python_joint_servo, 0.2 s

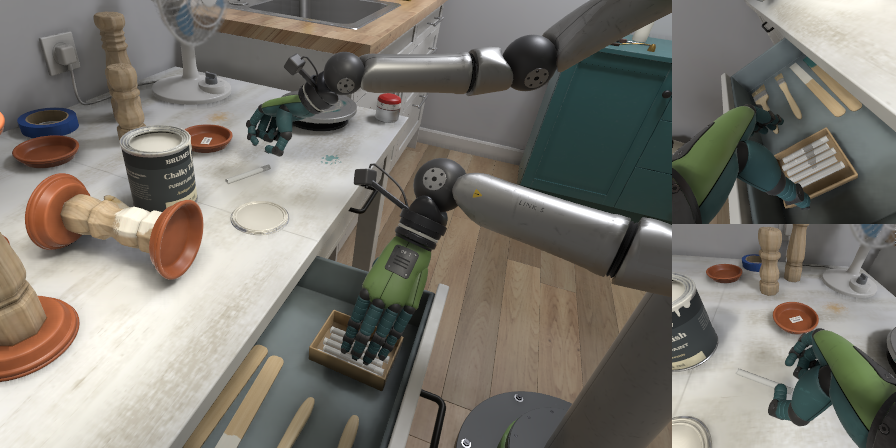R joints 44 9 -16 44 0 -43 68, 786 -256 180, 35 35 -87, 70 -71 0, 16, tips 17 25 106, 17 68 108, 6 44 74, -10 40 66, -22 39 59. L joints 30 0 -42 64 -18 -88 106, 588 90 94, 14 -7 -99, -43 -90 1, 96, tips 15 12 123, 21 -106 124, 4 -106 125, -13 -107 122, -28 -104 102. Camera 673 542 586, -5 -81 -58, -100 1 8
right.servo_j([0.776, 0.159, -0.271, 0.771, 0.000, -0.754, 1.181])
right.gripper.move(0.016)
right.move_thumb(0.017, 0.025, 0.106)
right.move_index(0.017, 0.068, 0.108)
right.move_middle(0.006, 0.044, 0.074)
right.move_ring(-0.010, 0.040, 0.066)
right.move_little(-0.022, 0.039, 0.059)
left.servo_j([0.522, -0.007, -0.732, 1.120, -0.321, -1.542, 1.854])
left.gripper.move(0.096)
left.move_thumb(0.015, 0.012, 0.123)
left.move_index(0.021, -0.106, 0.124)
left.move_middle(0.004, -0.106, 0.125)
left.move_ring(-0.013, -0.107, 0.122)
left.move_little(-0.028, -0.104, 0.102)

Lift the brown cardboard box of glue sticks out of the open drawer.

right.servo_j([0.799, 0.138, -0.275, 0.651, -0.025, -0.662, 1.203])
right.move_middle(0.006, 0.044, 0.075)
right.move_ring(-0.010, 0.040, 0.065)
right.move_little(-0.021, 0.039, 0.059)
left.servo_j([0.555, -0.021, -0.812, 0.977, -0.278, -1.471, 1.947])
